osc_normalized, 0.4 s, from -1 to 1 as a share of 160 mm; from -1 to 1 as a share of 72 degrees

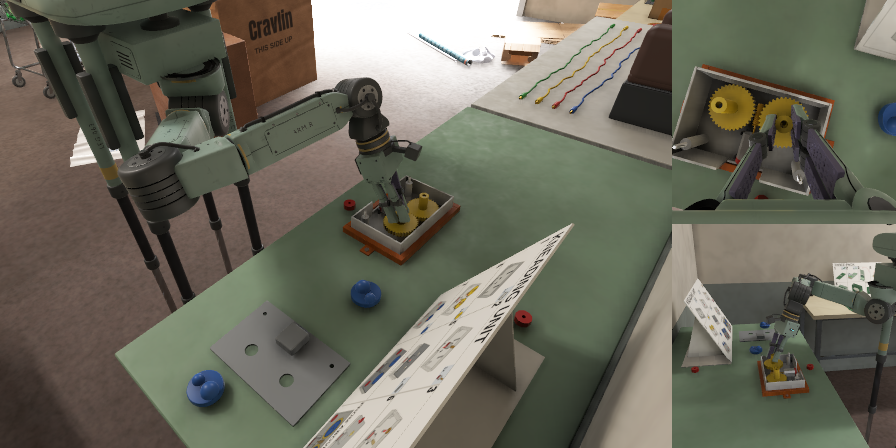R 696 127 67, 38 10 -92, 26 -97 0, 18. Base. Camera 1060 -445 622, -52 54 -66, 74 67 -3

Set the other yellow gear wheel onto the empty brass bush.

[0.000, 0.001, -0.062, 0.000, 0.000, 0.000, 0.84, 0.000, 0.000, 0.000]
